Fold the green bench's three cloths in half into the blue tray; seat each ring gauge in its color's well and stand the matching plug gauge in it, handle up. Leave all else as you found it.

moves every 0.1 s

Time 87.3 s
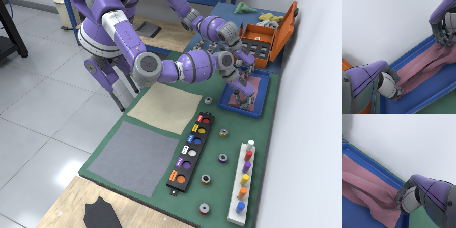C547 R573675431504600498592496461000t516542622i521556625m504556624r488552622e478622415 L585676479502600499408503539000t516458623i521443625m504443625r487447622e525643554

R490482505501500501500 L496491501501500502500
R488479505 L496490501501500502500
R487479506 L495492502501500503500
R485480507 L494494502502500503500
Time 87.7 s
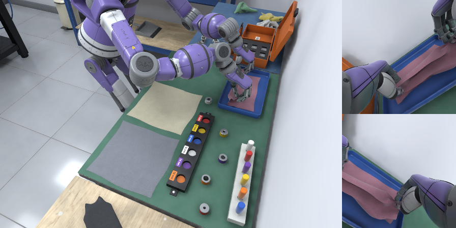C547 R569667433503600499592496461000t516542622i521556625m504555624r488552622e475620412 L583673480499600500408499539000t516458623i521443625m504443625r487447622e526643554

R484483508 L493497503502500503500
R484487507 L493498503501500503500
R484493507 L493501503501500504500
R484498507 L494502503502500504500
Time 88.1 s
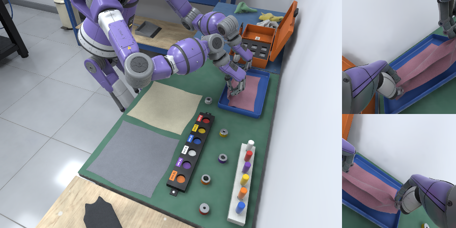C547 R562661436503600499592496461000t516542622i521556625m504555624r488552622e471619409 L580672481494600502408494539000t516458623i521443625m504443625r487447622e526643554

R486503506 L495504502502500503500
R488506505 L496504501501500503500
R491507504 L497504501501500503500
R494507503e496500499 L499503501501500503500
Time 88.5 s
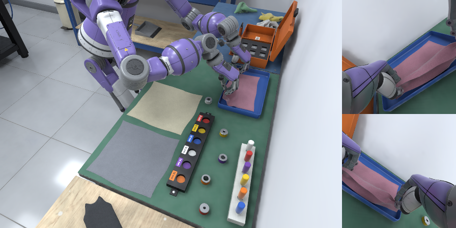C547 R557663438503600499592497461000t516542622i521556625m504555624r488552622e468620408 L578673482490599504409489539000t516458623i521443625m504443625r487447622e526643554

R499508501e499500500 L500503500501500502500
R503508498e501501501 L500504499
R507507497 L501504499501500501500
R511505495500500501500 L502503499
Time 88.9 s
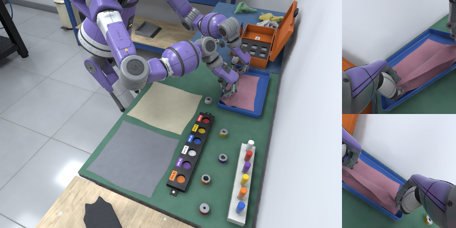C547 R557666438503600499592497461000t516542622i521556625m504555624r488552622e468621408 L578675482487599505409486539000t516458623i521443625m504443625r487447622e526642553

R515504494 L502502499
R517505493 L502503500
R517506493501500501500 L502503500
R517508493 L502503499
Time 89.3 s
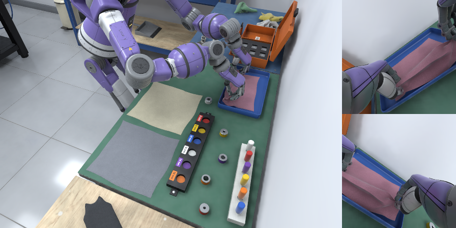C547 R564669435501600500592499461000t516542622i521556625m504555624r488552622e473621411 L579676482487599506409486539000t516458623i521443625m504443625r487447622e526642552

R516509493 L502502499
R514510494500500500500 L501502500
R512511495 L501502500
R510511495500500500500
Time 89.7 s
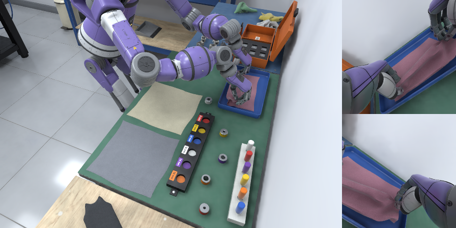C547 R570673433500600500592500461000t516542622i521556625m504555624r488552622e477621414 L579677481487599506409486539000t516458623i521443625m504443625r487447622e526642552

R508511496
R506510497
R504507499 L500501500
R503504499
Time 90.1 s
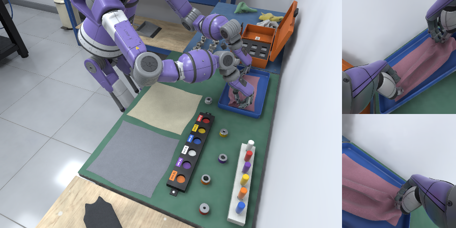C547 R573677431500600500592500461000t516542622i521556625m504555624r488552622e479623416 L579677481487599506409486539000t516458623i521443625m504443625r487447622e526642552

hold
hold
hold
R500501500 L501501500499500499500
R500502500500500501500 L501501500498500497500
